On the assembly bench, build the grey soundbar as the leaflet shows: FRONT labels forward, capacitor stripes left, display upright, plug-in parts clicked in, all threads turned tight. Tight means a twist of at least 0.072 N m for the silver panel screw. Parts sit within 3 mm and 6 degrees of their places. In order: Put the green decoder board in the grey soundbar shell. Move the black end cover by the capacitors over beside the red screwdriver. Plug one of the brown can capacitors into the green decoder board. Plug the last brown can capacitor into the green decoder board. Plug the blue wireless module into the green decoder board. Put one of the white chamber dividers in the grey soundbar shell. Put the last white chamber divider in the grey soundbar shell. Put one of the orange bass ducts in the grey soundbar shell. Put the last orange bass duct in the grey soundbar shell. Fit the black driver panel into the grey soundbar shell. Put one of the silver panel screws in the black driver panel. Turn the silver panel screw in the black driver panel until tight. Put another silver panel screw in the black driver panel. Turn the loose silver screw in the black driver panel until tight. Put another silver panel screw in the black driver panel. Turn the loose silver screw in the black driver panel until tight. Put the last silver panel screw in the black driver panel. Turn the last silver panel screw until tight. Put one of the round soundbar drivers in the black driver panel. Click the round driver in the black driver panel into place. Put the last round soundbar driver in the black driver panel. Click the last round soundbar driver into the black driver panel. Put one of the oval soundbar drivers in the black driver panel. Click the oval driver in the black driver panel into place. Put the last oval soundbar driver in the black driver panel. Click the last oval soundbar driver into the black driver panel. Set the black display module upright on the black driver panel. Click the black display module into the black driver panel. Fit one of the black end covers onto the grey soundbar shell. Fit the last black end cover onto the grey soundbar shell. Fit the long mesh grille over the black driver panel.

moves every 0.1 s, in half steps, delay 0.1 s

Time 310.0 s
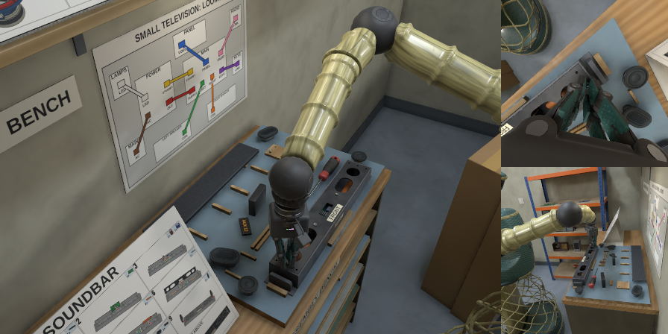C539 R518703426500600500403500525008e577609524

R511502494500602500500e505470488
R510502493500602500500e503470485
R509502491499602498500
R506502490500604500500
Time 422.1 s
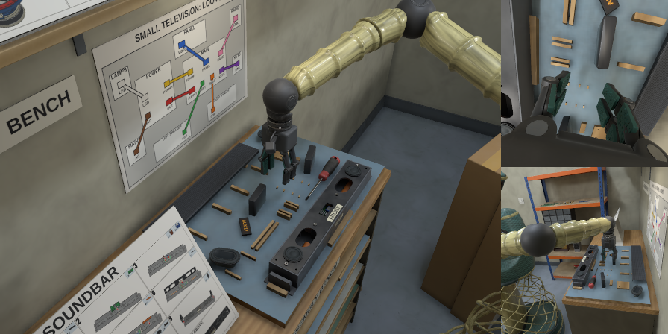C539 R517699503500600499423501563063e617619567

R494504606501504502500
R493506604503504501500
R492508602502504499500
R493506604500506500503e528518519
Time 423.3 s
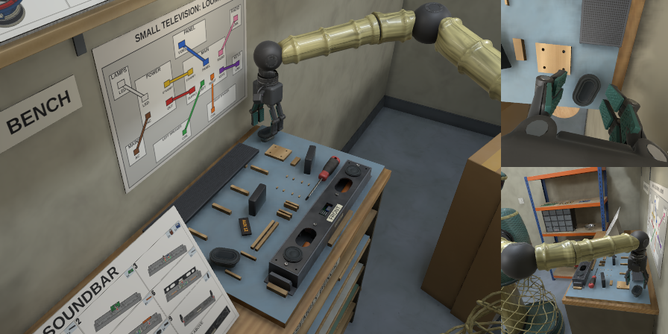C539 R514703565500600499429501571070e632627576

R499498510
R499498503
hold
hold
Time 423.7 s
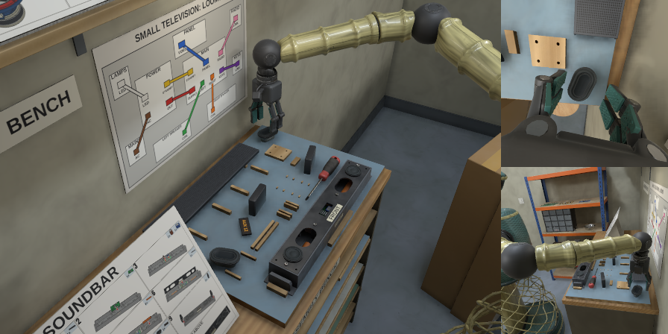C539 R513703567500600500429500570070e632627576

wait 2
R504510495500510500492
R507520496500518500488
R507524496500516500500
R504524495500512500500
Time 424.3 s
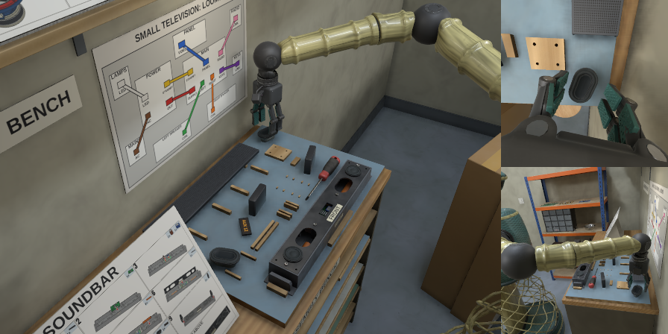C539 R514706567500600500435500576058e632628576

R503520496500508500500
R502516499
hold
hold
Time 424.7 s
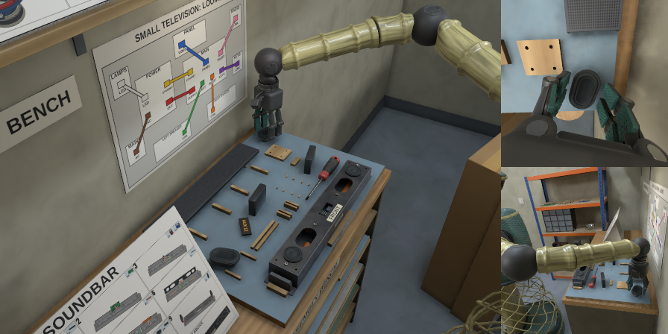C539 R515710567500600499439501579058e632629576

R501498497500500500480
hold
R499500498
hold
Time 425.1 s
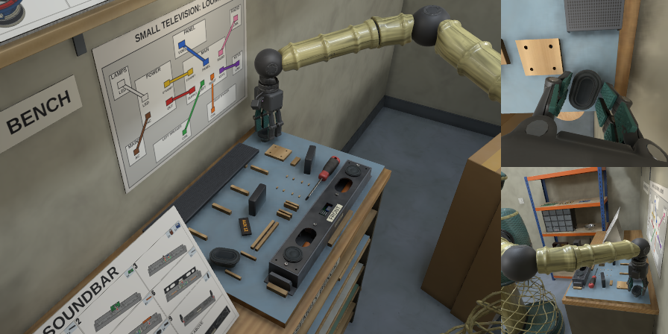C539 R515710567500600499439501579047e632629576

hold
hold
R499476498
R501454497
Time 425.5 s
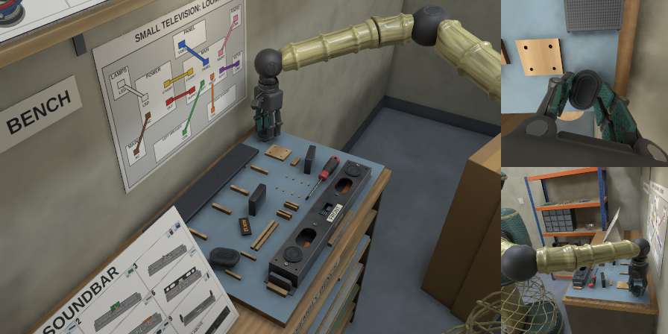C539 R514709567500600499439501579046e632628576

R503436496
R506436490501498502500
R518448470500496500500e522492506
R535464447500494500500e528496510
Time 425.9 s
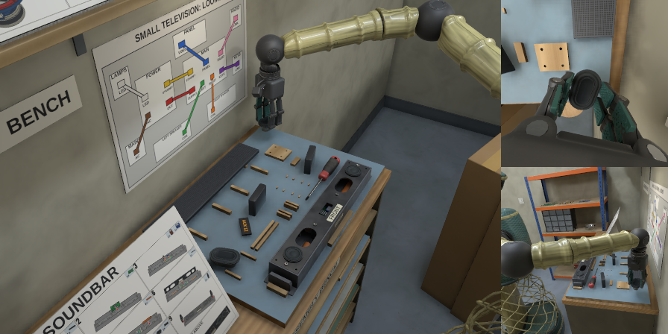C539 R516696564499600499438500578046e635625577

R549482426499490498500
R557490412499488498500
R560496406499488498500
R561498403499488498500
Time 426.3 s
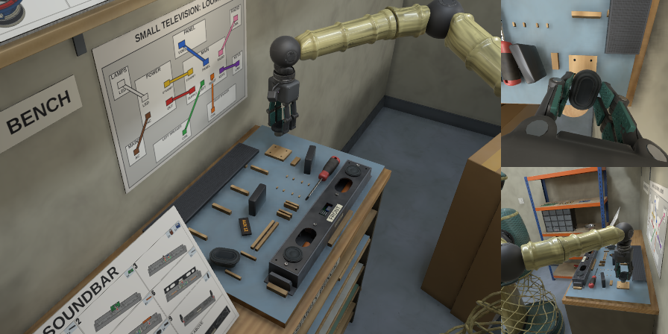C539 R529694544499600500431499572046e643624579

R560498406499490498500
R562498405499490498500
R562498405499488498500
R562498405499488498500
